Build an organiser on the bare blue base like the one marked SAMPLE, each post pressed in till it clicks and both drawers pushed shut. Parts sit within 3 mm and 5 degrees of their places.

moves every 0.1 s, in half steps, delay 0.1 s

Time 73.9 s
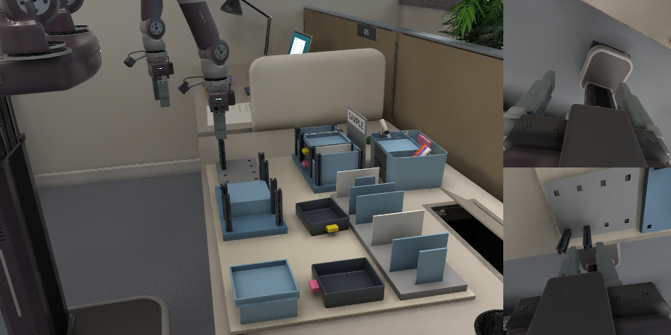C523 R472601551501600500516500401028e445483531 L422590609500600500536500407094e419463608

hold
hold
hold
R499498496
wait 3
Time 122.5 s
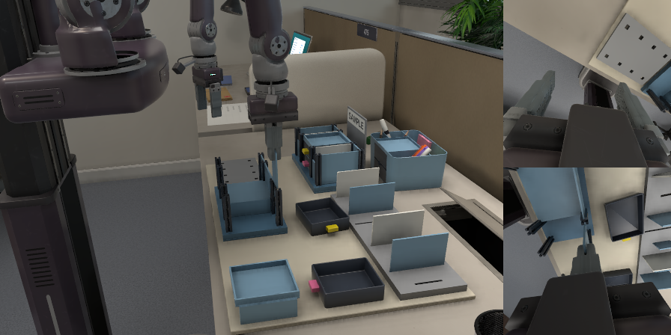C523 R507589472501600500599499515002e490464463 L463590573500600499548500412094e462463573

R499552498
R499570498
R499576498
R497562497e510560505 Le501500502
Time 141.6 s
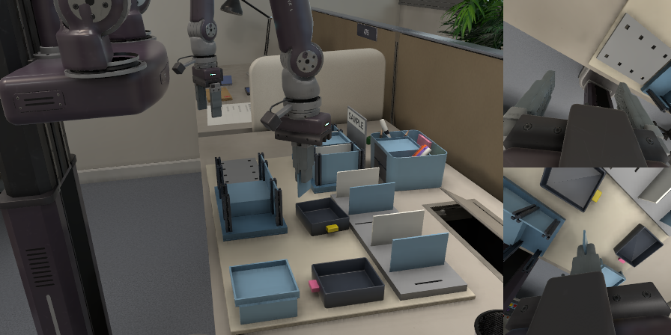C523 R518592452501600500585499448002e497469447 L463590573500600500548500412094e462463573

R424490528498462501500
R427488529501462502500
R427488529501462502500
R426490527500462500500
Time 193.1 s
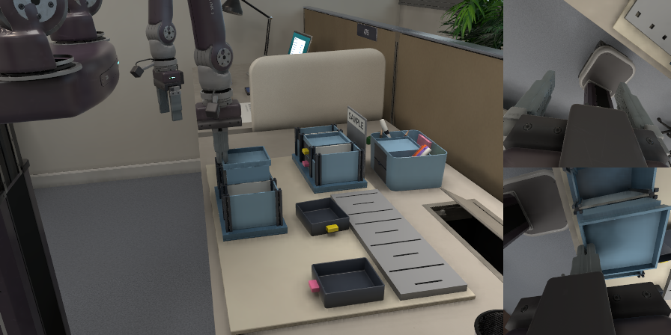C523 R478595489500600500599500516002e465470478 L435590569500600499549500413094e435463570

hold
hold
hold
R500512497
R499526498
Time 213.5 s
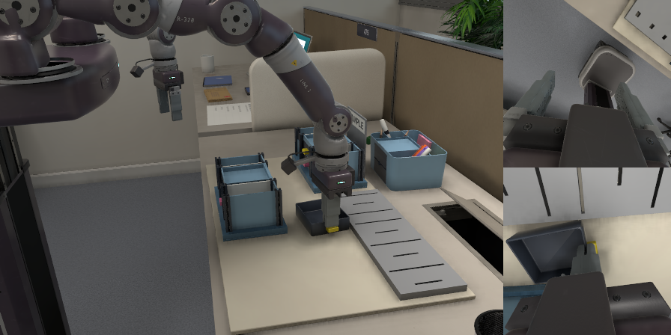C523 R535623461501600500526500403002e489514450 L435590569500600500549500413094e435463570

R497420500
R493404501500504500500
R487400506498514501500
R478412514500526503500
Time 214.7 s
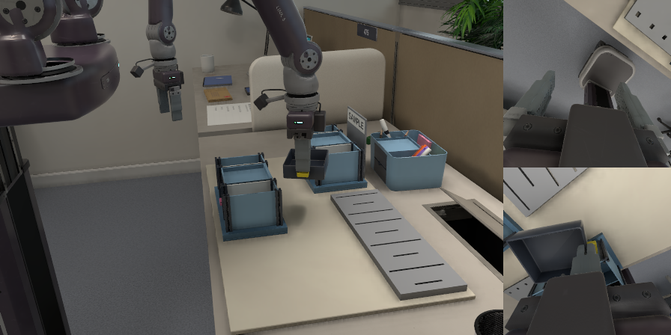C523 R520594470501600500474500404002e483479457 L435590569500600499549500413094e435463570

R439494518500538500500
R433492518501540502500
R428492517501540502500
R424492516500538500500
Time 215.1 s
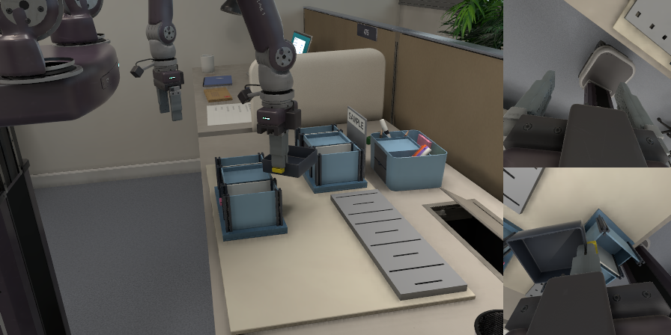C523 R508593475501600500447500415002e479474462 L435590569500600499549500413094e435463570

R418492515500538500500
R412492515501538502500
R408494513501538502500
R404494511500538500500
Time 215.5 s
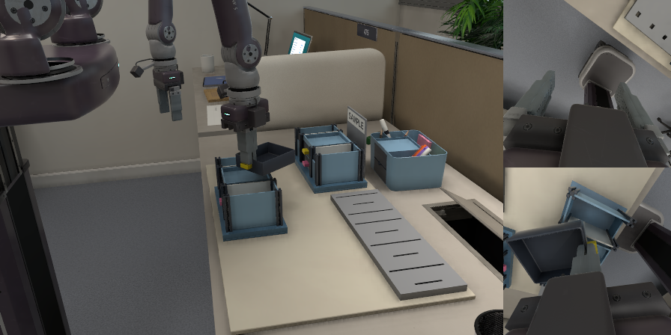C523 R490592479501600500425501434002e472468468 L435590569500600499549500413094e435463570

R401492511500538500500
R399492511501538502500
R394496509500538500500
R396504508500538500500
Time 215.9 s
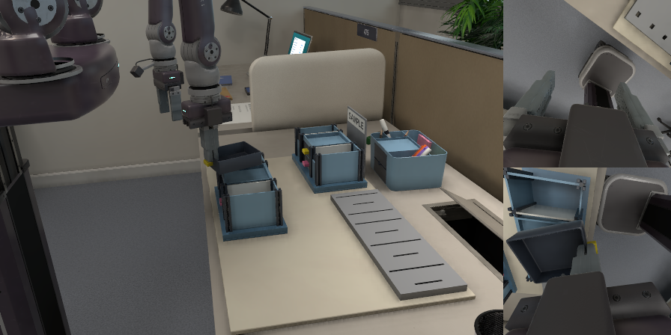C523 R469591482501600501410501457002e462464476 L435590569500600499549500413094e435463570

R407522509501534502500
R427542507501526502500
R452560502501516502500
R474566501503508500500
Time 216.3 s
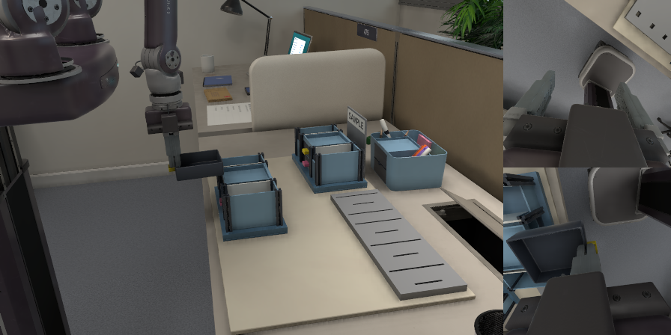C523 R450595484501600500402501481002e452469487 L435590569500600499549500413094e435463570

R490562498
R499550498500502500500
R499528498
R499508498
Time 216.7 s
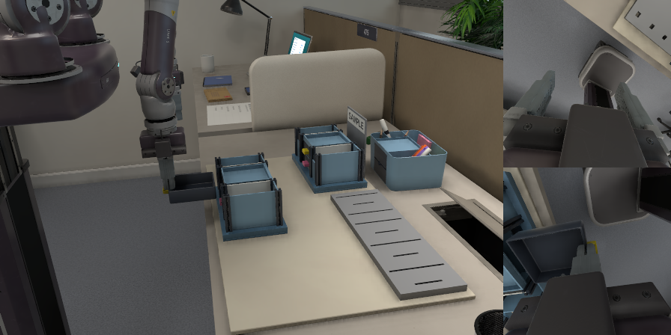C523 R447609485500600500401500485002e452483493 L435590569500600500549500413094e435463570

hold
hold
R507498499502500499500
R516496500503498497500
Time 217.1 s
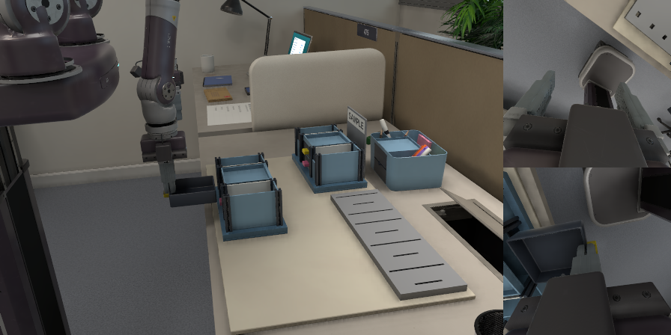C523 R447610485500600500401500485002e452484493 L435590569500600499549500413094e435463570

R513496500
R504498499500500497500
hold
hold
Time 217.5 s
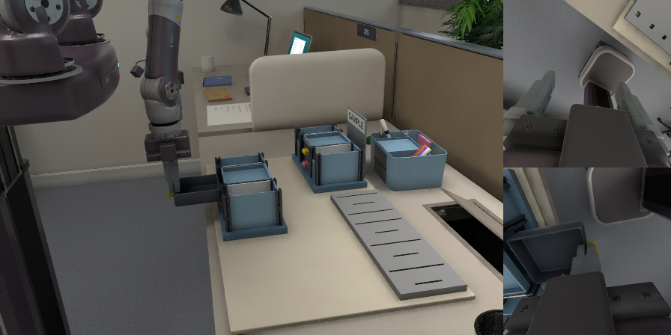C523 R449610485502600501401502484002e454483492 L435590569500600499549500413094e435463570

R506498500
R513498500
R513498500
R510500499
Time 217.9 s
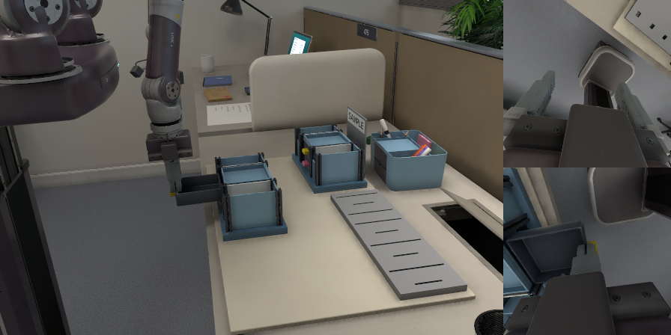C523 R451610485502600501401502484002e454483491 L435590569500600499549500413094e435463570

R506502500
R504504499
R510502502
R515498503
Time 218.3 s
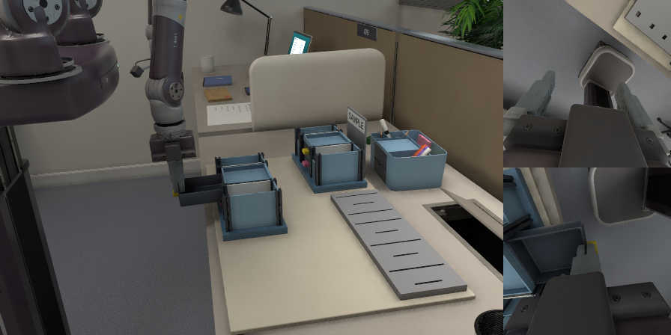C523 R452610485502600501401502484002e456484491 L435590569500600499549500413094e435463570

R515496503
hold
hold
hold
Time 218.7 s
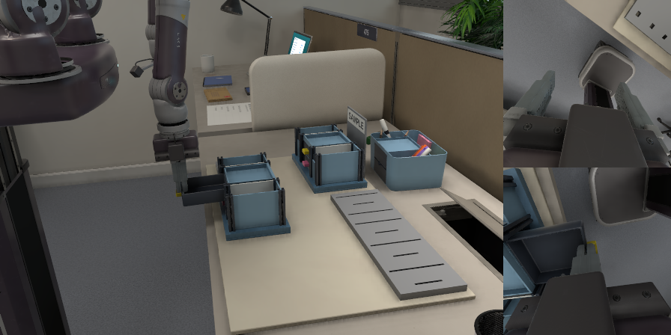C523 R454610485501600501401502484002e457483490 L435590569500600499549500413094e435463570

R497498500
R490498498500500500500
R485496495500498500500
R483494496
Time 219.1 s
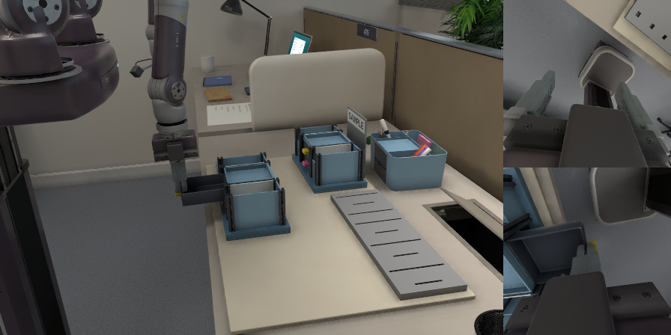C523 R453610485502600501401502484002e456483490 L435590569500600499549500413094e435463570

hold
R495498497
R497498497
hold
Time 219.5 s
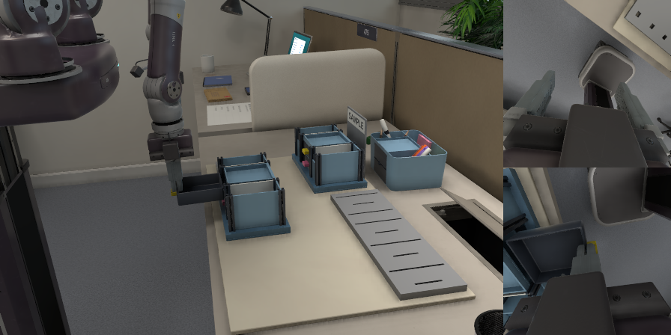C523 R451609485502600501401502483002e455483491 L435590569500600499549500413094e435463570

R500498500
R506498500
R510498499
R511498498
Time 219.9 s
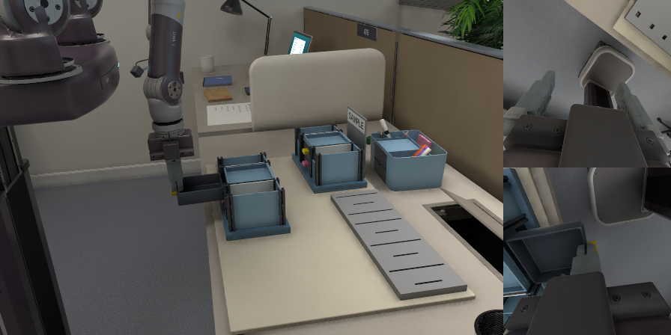C523 R451609485502600501401502483002e455483491 L435590569500600499549500413094e435463570

R510498499
R507502499
R504504499
R508502501
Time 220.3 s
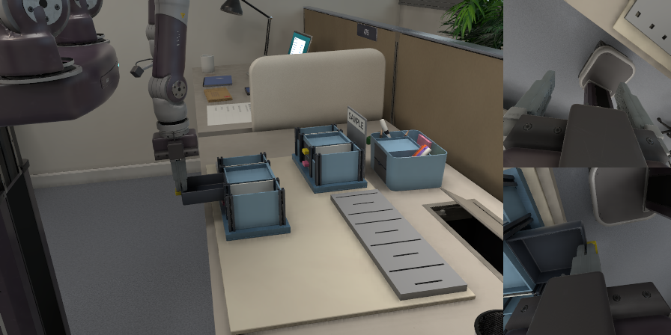C523 R453609485501600501401501484002e456483490 L435590569500600499549500413094e435463570

R515498503
hold
hold
hold
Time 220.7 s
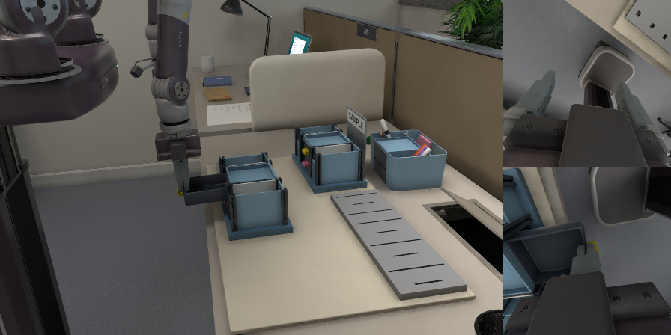C523 R455610485501600501401501483002e458483489 L435590569500600499549500413094e435463570

hold
R497498500
R490498498
R485498495
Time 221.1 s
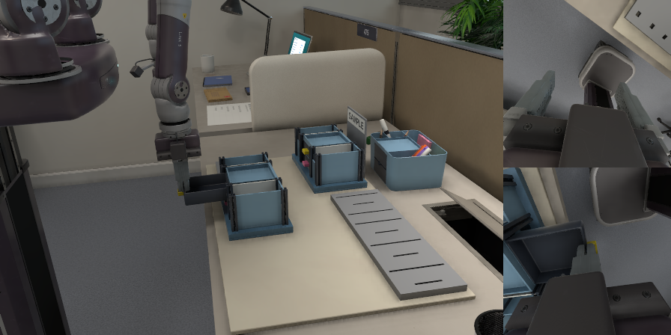C523 R454610485502600501401502483002e457483489 L435590569500600499549500413094e435463570

R483498496
R486498496
R495498497
hold
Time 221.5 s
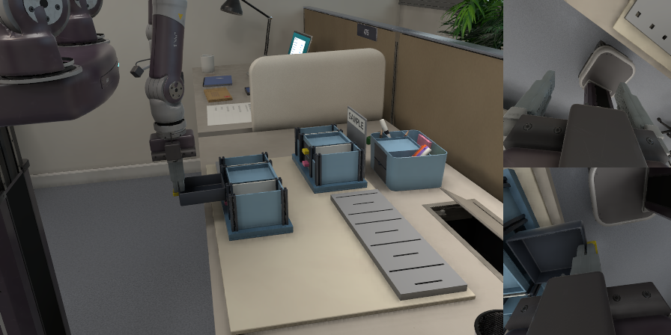C523 R452610485502600501401502483002e455483490 L435590569500600499549500413094e435463570

hold
R507498499
R514498501
R514498501
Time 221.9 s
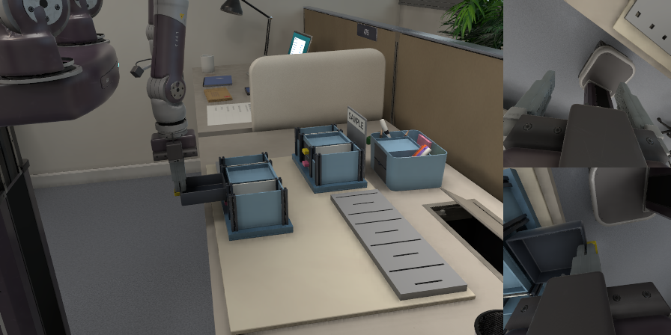C523 R453609485502600501401502483002e456483490 L435590569500600499549500413094e435463570

R508498501
R506502500
R506504500
R513502502
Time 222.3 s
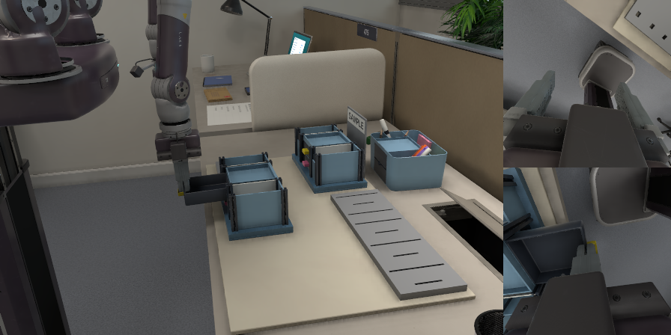C523 R455610485501600501401502483002e457483489 L435590569500600499549500413094e435463570

R518498503
hold
hold
hold
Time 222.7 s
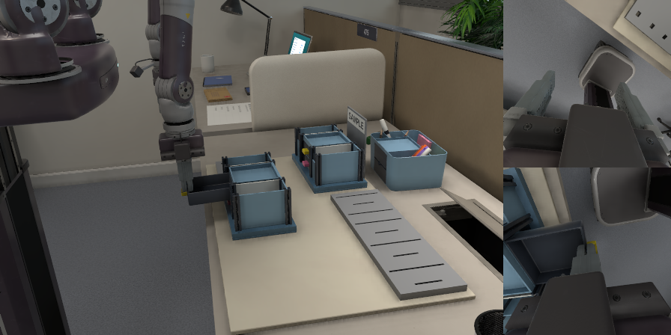C523 R457610485501600501401501483002e459483488 L435590569500600499549500413094e435463570

hold
R497498500
R490498498
R485500495
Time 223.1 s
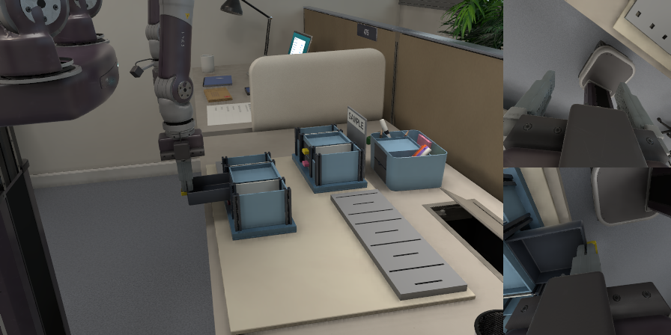C523 R456610486502600501401502483002e458483488 L435590569500600499549500413094e435463570

R485500495
R489498496
hold
hold
